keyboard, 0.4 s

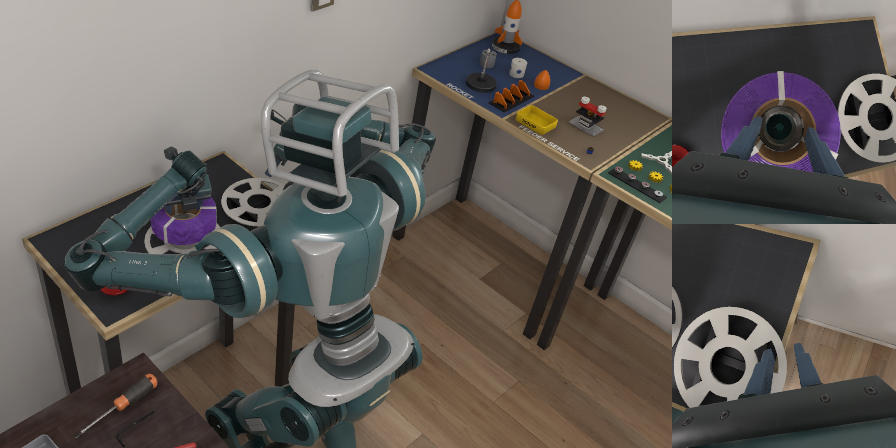R -66 1329 1729, -37 92 11, 29 0 96, 29. L -270 1281 1490, -16 90 41, 94 0 35, 60. Base. Camera 1393, 5 66 75, 100 -8 0

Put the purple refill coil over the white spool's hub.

R> a2 f19 s7 L> d1 f34 s1 z20
